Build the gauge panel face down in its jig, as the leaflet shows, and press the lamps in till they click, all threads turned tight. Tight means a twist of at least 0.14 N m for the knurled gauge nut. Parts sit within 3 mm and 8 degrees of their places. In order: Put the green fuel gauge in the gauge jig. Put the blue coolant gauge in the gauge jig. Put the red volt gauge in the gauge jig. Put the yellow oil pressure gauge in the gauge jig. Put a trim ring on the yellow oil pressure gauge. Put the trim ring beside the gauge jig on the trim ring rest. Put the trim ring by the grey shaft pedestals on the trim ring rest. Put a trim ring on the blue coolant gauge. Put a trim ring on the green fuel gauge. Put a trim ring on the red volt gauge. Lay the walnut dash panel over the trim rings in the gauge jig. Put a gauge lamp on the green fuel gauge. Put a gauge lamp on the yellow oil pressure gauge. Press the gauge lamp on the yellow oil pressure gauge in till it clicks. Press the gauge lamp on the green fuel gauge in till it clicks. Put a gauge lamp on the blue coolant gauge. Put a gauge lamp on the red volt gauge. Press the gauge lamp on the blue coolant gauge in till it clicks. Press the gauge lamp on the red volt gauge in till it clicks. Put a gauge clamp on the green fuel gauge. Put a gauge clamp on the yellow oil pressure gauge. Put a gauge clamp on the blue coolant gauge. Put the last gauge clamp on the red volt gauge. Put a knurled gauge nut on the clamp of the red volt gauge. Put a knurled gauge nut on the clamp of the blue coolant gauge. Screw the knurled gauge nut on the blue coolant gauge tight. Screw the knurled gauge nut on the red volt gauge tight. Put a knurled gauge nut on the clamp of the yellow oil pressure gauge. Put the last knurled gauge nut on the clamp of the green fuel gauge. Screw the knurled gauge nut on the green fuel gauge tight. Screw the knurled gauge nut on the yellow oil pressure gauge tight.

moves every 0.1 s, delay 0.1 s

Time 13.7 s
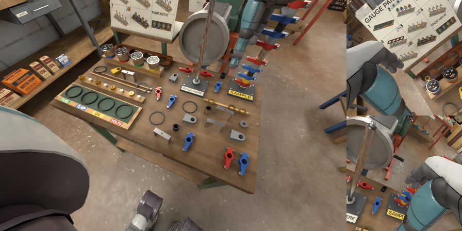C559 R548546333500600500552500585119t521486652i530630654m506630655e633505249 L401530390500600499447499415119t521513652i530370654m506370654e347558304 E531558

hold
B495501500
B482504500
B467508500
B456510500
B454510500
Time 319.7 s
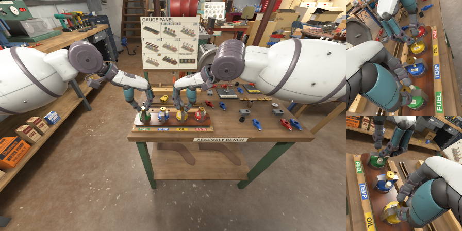C544 R510583352496600503434495575010t520543653i534573654m508573654e638535289 L467585352506600500405505468011t521458653i533427654m509427654e352550277 E500543

R498500499501541500500 L500501500499541500500
R498501500500544500500 L501501501499544500500e528506532
R498501500500548499500 L501501501499548500500
R498500500500552498500t503509498e449496539 L501501501500553501500i500503499m500504499
R498500501500548498500t502504499i499498499m500498499e448494536 L501501501500548501500t500495499i500501500m500502500
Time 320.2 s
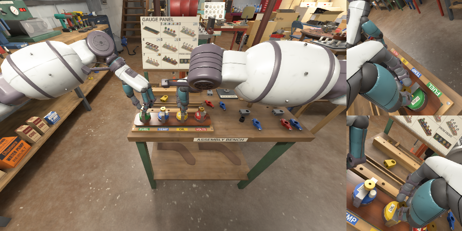C544 R510583352498600505500495600010t520543653i534573654m508573654e628535299 L466585352507600497408508538011t521458653i533427654m509427654e362552289 E500543

R498500500501538498500t499500500i500501500m500501500e458483527 L502500500499538502500t500501500i499500500m500500499
R499500500501526498500t500500499e468476518 L501500499499526502500i500499500m500499500
R499500500500518499500t501500500i500501500m500501500e479479511 L501501499500518502500i500499500
R500497500500495499500t501499500i500501500m500501500 L500498499500495502500t499499500m500498501
R501491500500466499500i500502500m500501500e536490478 L500492499500466502500t499500500i500498500m500497500
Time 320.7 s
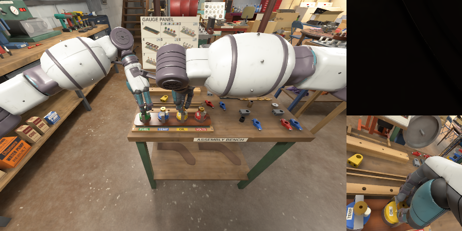C544 R509583352501600505550495587013t520541653i534574654m508575654e610528310 L467585352506600495439508579015t522461654i533426654m509426654e377552301 E500543

R502490498500448500500t500498500i500502500m500502500e553495465 L499491498499448502500t499500499i500499500m500498500
R502492497501445500500e555502461 L499493497500446501500
R502498499501449501500i500502500e546508464 L499499498500449500500i500499500m500499500
R502500502500455502500t501500500 L499500500500454499500t500501500i500498500
R502501502500459502500t501500500m501501500 L499501500500458499500
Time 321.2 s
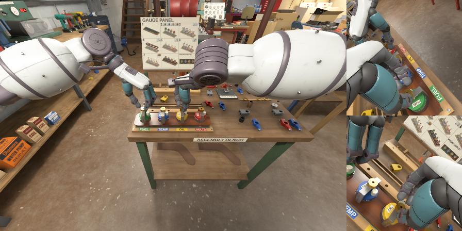C544 R510580352499600505467495594018t520539653i534577654m508577654e630526296 L467583352505600498400505505017t521461653i533424654m509423654e360550287 E500543

R502500501500461502500 L500500499501461499500e477488474
R502499501500463502500 L500499499501463500500
R501499501500464501500e505503495 L500499499501464500500
R501499502500465501500 L500500500501464500500
R500500502500464501500e495516506 L500500500501464500500e497502496
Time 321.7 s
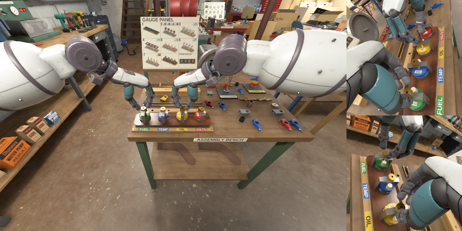C544 R510580352496600503412495547018t521539653i534578654m509577654e638530289 L467583352505600501423504437019t521462653i533423654m509423654e349544275 E500543

R500501502500463501500 L500500500501462500500
R500501502499462500500 L501500500501461500500
R500500502499460500500 L501499500501459500500
R500500502500456500500 L501499500501456501500e521500528
R500501502500452500500 L501500501501452501500
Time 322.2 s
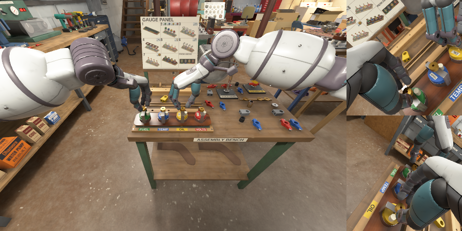C544 R510580352494600500402495479019t521539653i534578654m509577654e629540297 L467583351503600502482503402019t521462653i533423654m509423654e355546281 E500543

R499505502499446499500e451508535 L502503501501446501500e544502546
R498510502499443499500m500499500e444504536 L502508501500443501500t500499500
R497508502499460499500t500504500i500496500m500496500e459501525 L501507501501460502500t500496500i500503500m500503500e540502535
R498504501500485499500 L500503500501485503500m500504500e517495515
R500499499500501499500t500504500i500498500m500495500 L500498499501501502500t500499500i500503500m500499500
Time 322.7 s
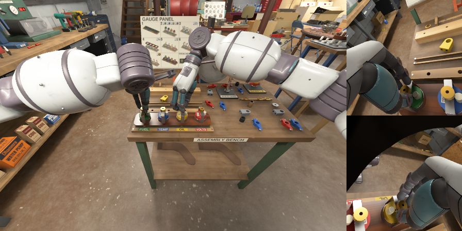C544 R510583352495600496441494420015t521540653i534577655m509575654e611542309 L467586351500600503551502414016t521461653i533424654m509424654e371548297 E500543

R501499498500506499500t501500500m500499500 L500498498500506501500t500501500i500504500
R500501500500508499500t501504499i499498499m500499499 L500500500500508501500t500499500i500499500m500501500
R501501500500511500500t502508498i499497499m499498499 L500501501500510500500t500495499i500501500m500504500
R501501499500526500500e526500484 L500501500500525500500i500501499e475495479
R501500498500544500500i499497499 L499500499500544500500t500494498
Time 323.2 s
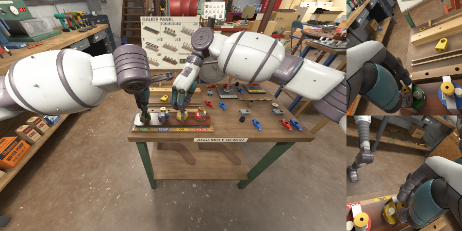C544 R510583353496600497424495435012t521542653i534575654m509574654e616542306 L467586351499600503531503405014t521460653i534426654m509425655e366545293 E500543

R501500498500551501500t502508498i499496499m500497499e548493467 L498500499500551499500t501493498i499502499m500503499e456496454
R501500498500549502500t502509497i499495498m500497498 L498500500501549499500t500493498
R500500498500546502500i500495499 L498500501501546498500t499493498i499503499m500504498
R500500498500541501500t502510498m500496499e528485476 L499501501500542498500t499492498m500505498
R499500498501537501500t502510498m500496499 L499500501500537498500t499491498
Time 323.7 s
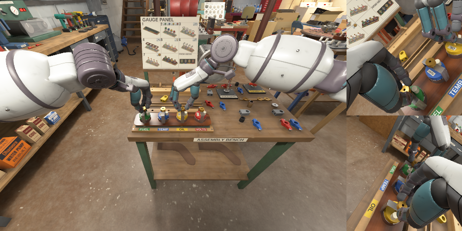C544 R510583352495600500401496514011t520542653i534574654m509573654e635537292 L467585351502600503449504414012t523458653i533426654m509426654e350544276 E500543

R499500498501534501500 L500500501500535499500e494498492
R499500498501534501500 L500501501499534499500
R499501498500534501500e505496495 L500501501499534499500
R499501498500534501500 L500501501499534499500
R498501499501534500500 L500501501499534499500e513518515
